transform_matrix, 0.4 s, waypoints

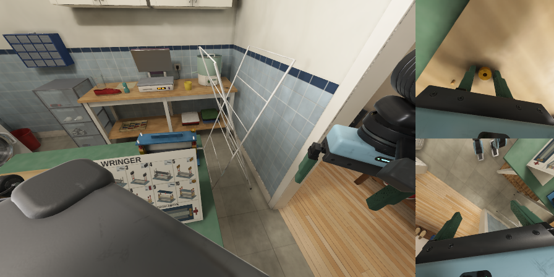R 346 -116 1193, 0 0 -100, 0 100 0, 110. L 18 711 844, -1 -1 -100, -92 39 1, 40. Base. Head 27 40. Camera 106 39 1440, 68 35 -64, 45 -89 0
right matrix: -1.000 0.001 -0.001 0.346 0.001 1.000 0.001 -0.116 0.001 0.001 -1.000 1.193; gripper: 0.110
left matrix: -0.389 -0.921 -0.014 0.018 -0.921 0.389 -0.006 0.711 0.011 0.011 -1.000 0.844; gripper: 0.040
base: 0.000 0.000 0.000
head: 0.471 0.697

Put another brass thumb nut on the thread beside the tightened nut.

left matrix: -0.389 -0.921 -0.014 0.018 -0.921 0.389 -0.007 0.711 0.012 0.011 -1.000 0.844; gripper: 0.019
